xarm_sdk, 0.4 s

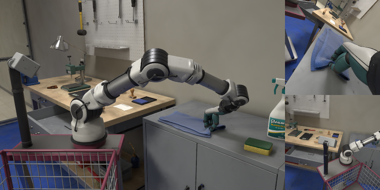R 294 -686 189, 8 5 -100, 83 55 9, 2, tips 17 42 121, 21 60 125, 4 59 124, -12 56 121. Camera -821 -439 684, 96 6 -28, 6 -100 -3
arm.set_servo_cartesian([294.3, -686.2, 189.3, 174.7, 0.1, 123.8])
arm.set_gripper_position(21)
arm.move_thumb(16.8, 42.1, 121.1)
arm.move_index(21.0, 60.1, 124.9)
arm.move_middle(4.1, 59.0, 124.0)
arm.move_ring(-12.5, 56.5, 121.4)

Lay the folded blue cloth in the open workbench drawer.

arm.set_servo_cartesian([295.3, -684.4, 198.8, 175.4, -0.1, 123.8])
arm.set_gripper_position(0)
arm.move_thumb(17.8, 60.1, 113.1)
arm.move_index(20.2, 44.2, 118.9)
arm.move_middle(4.0, 52.0, 122.1)
arm.move_ring(-12.5, 55.6, 121.3)
